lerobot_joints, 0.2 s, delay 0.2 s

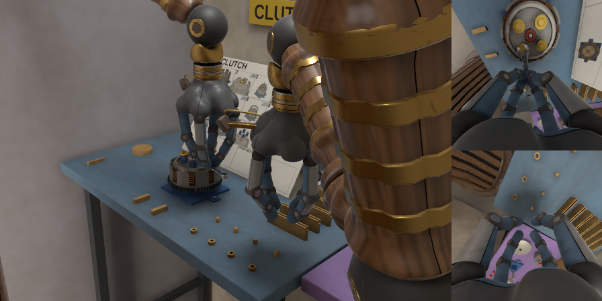R joints 26 20 -77 112 21 -116 69, 460 50 933, 0 -1 -100, 98 -18 0, 29, tips 0 -25 179, 25 0 179, 0 24 178, -25 0 179. L joints 59 89 -130 121 65 -58 -76, 497 306 934, 1 0 -100, 83 56 1, 1, tips 0 9 181, 11 -2 180, 0 -11 180, -12 1 181. Torso joints 514. Base. Camera -71 -396 1307, 62 70 -36, 75 -66 1
{"right_j1.pos": 26.2, "right_j2.pos": 20.1, "right_j3.pos": -76.7, "right_j4.pos": 112.4, "right_j5.pos": 21.4, "right_j6.pos": -115.7, "right_j7.pos": 69.4, "right_grip.pos": 15, "right_thumb_x.pos": 0.0, "right_thumb_y.pos": -24.8, "right_thumb_z.pos": 178.9, "right_index_x.pos": 24.8, "right_index_y.pos": 0.2, "right_index_z.pos": 178.8, "right_middle_x.pos": -0.3, "right_middle_y.pos": 24.3, "right_middle_z.pos": 178.5, "right_ring_x.pos": -24.7, "right_ring_y.pos": 0.1, "right_ring_z.pos": 178.8, "left_j1.pos": 59.2, "left_j2.pos": 88.7, "left_j3.pos": -129.8, "left_j4.pos": 121.0, "left_j5.pos": 64.6, "left_j6.pos": -57.6, "left_j7.pos": -75.6, "left_grip.pos": 0, "left_thumb_x.pos": 0.0, "left_thumb_y.pos": 8.9, "left_thumb_z.pos": 180.6, "left_index_x.pos": 11.1, "left_index_y.pos": -2.3, "left_index_z.pos": 180.5, "left_middle_x.pos": -0.4, "left_middle_y.pos": -11.4, "left_middle_z.pos": 180.4, "left_ring_x.pos": -12.2, "left_ring_y.pos": 1.3, "left_ring_z.pos": 180.7, "t1.pos": 513.8, "forward.pos": 0.0, "left.pos": 0.0, "turn_left.pos": 0.0}

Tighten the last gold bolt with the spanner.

{"right_j1.pos": 26.3, "right_j2.pos": 20.0, "right_j3.pos": -76.7, "right_j4.pos": 112.4, "right_j5.pos": 21.4, "right_j6.pos": -115.7, "right_j7.pos": 69.4, "right_grip.pos": 15, "right_thumb_x.pos": 0.0, "right_thumb_y.pos": -24.2, "right_thumb_z.pos": 178.2, "right_index_x.pos": 24.2, "right_index_y.pos": 0.2, "right_index_z.pos": 178.8, "right_middle_x.pos": -0.3, "right_middle_y.pos": 24.2, "right_middle_z.pos": 178.5, "right_ring_x.pos": -24.2, "right_ring_y.pos": 0.1, "right_ring_z.pos": 178.8, "left_j1.pos": 59.3, "left_j2.pos": 89.1, "left_j3.pos": -130.3, "left_j4.pos": 121.5, "left_j5.pos": 64.5, "left_j6.pos": -57.0, "left_j7.pos": -77.6, "left_grip.pos": 0, "left_thumb_x.pos": 0.0, "left_thumb_y.pos": -7.1, "left_thumb_z.pos": 171.4, "left_index_x.pos": -10.4, "left_index_y.pos": 0.3, "left_index_z.pos": 167.4, "left_middle_x.pos": -0.4, "left_middle_y.pos": 10.2, "left_middle_z.pos": 167.3, "left_ring_x.pos": 9.5, "left_ring_y.pos": 0.2, "left_ring_z.pos": 167.1, "t1.pos": 513.9, "forward.pos": 0.0, "left.pos": 0.0, "turn_left.pos": 0.0}
